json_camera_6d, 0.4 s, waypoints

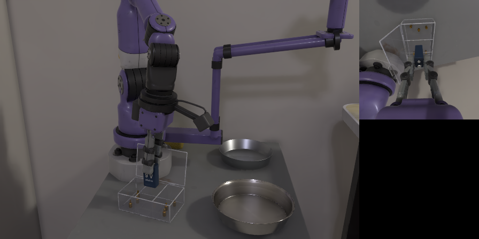R -53 82 695, -12 91 39, -38 32 -87, 16. Camera 414, 0 -94 -35
{"arm": {"position": [-0.053, 0.082, 0.695], "rotation": [0.915, 0.259, -0.311, -0.385, 0.320, -0.866], "gripper": 0.016}}

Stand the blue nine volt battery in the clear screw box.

{"arm": {"position": [-0.053, 0.111, 0.704], "rotation": [0.912, 0.263, -0.316, -0.391, 0.321, -0.862], "gripper": 0.000}}
